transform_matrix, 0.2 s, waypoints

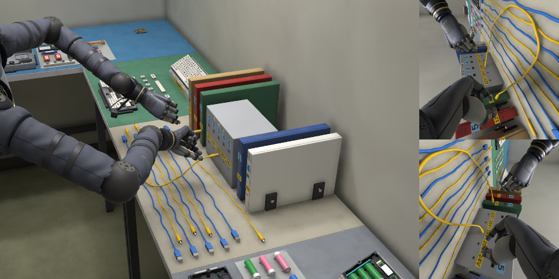R 633 -44 107, 78 -19 -60, 24 97 1, 6, tips 16 32 124, 16 62 126, 6 43 71, -10 40 64, -22 39 59. L 633 205 106, 77 17 -62, -22 98 0, 8, tips 16 -31 124, 15 -63 125, 6 -45 71, -10 -41 63, -22 -39 58. Base. Camera 167 -1375 983, 31 81 -50, 94 -35 1
right matrix: -0.583 0.238 0.777 0.633 0.150 0.971 -0.185 -0.044 -0.798 0.008 -0.602 0.107; gripper: 0.006; thumb: 0.016 0.032 0.124; index: 0.016 0.062 0.126; middle: 0.006 0.043 0.071; ring: -0.010 0.040 0.064; little: -0.022 0.039 0.059
left matrix: -0.605 -0.217 0.766 0.633 -0.134 0.976 0.171 0.205 -0.785 0.001 -0.619 0.106; gripper: 0.008; thumb: 0.016 -0.031 0.124; index: 0.015 -0.063 0.125; middle: 0.006 -0.045 0.071; ring: -0.010 -0.041 0.063; little: -0.022 -0.039 0.058
base: 0.000 0.000 0.000

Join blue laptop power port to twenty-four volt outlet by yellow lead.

right matrix: -0.550 0.392 0.738 0.625 0.239 0.920 -0.310 -0.072 -0.800 0.006 -0.599 0.108; index: 0.015 0.063 0.125; middle: 0.006 0.043 0.073; ring: -0.010 0.040 0.065; little: -0.021 0.039 0.059
left matrix: -0.576 -0.367 0.731 0.626 -0.225 0.930 0.289 0.222 -0.786 0.002 -0.619 0.107; gripper: 0.007; thumb: 0.015 -0.031 0.124; middle: 0.006 -0.044 0.073; ring: -0.010 -0.041 0.064; little: -0.021 -0.039 0.059
